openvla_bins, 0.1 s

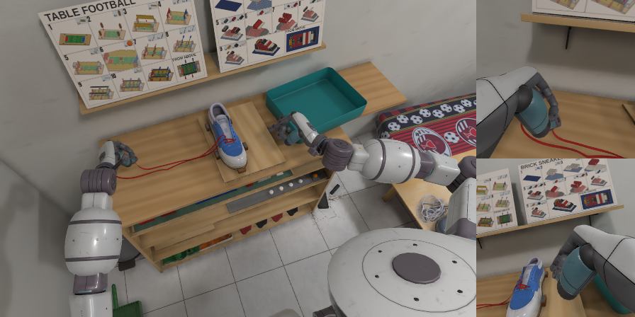R 131 -106 1096, -78 10 62, -1 -99 15, 0, tips 29 54 100, 26 59 154, 9 55 93. L -397 -18 1117, 37 2 93, 70 65 -29, 0, tips 24 -50 134, 28 -65 136, 9 -56 79. Base. Camera 1826, 0 -54 -84

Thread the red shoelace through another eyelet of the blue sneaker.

128 128 128 128 128 128 0 128 128 128 128 128 128 128 128 128 124 129 133 126 111 118 0 128 128 128 128 128 128 128 128 128 128 128 128
